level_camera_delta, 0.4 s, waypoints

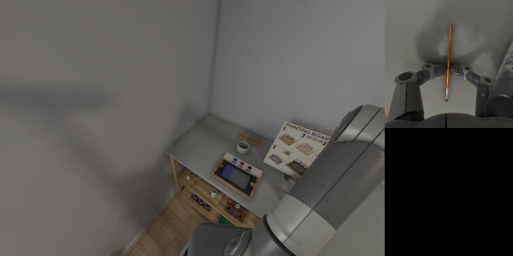R 566 802 299, 7 99 8, 65 -11 75, 7, tips 0 -18 158, 30 125 157, 0 12 160, -30 125 157. Base. Camera 807, 0 68 73, 100 0 0

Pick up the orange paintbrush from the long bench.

R500501500500500500493t500504500i500500500m500495500r500500500 B500500500
